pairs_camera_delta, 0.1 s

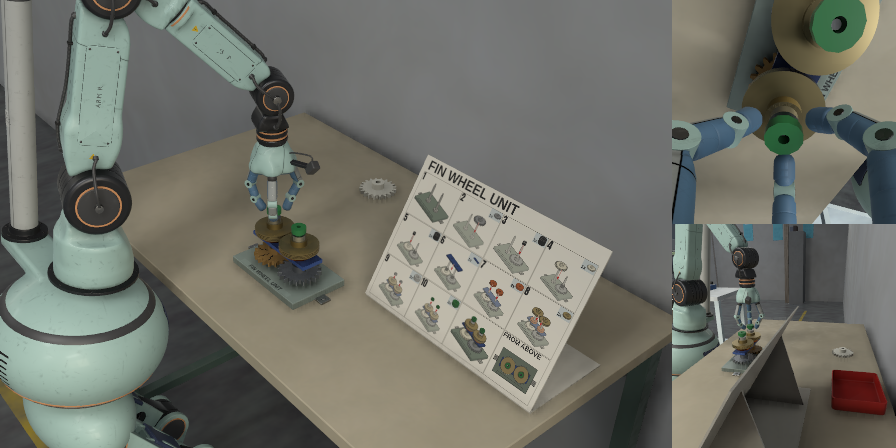R -123 -33 1721, -1 84 53, -86 27 -44, 39, tips 0 -27 147, 23 14 146, -24 14 147. Base. Camera 1883, 1 -84 -54

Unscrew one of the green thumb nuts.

position x=+0 y=+0 z=+0 rotation rx=+0.0 ry=+0.9 rz=+0.4 grip=+1 thumb thumb_x=+0 thumb_y=-1 thumb_z=+0 index index_x=+1 index_y=+0 index_z=+0 middle middle_x=+0 middle_y=+0 middle_z=+0 | base forward=+0 left=+0 turn_left=+0.0
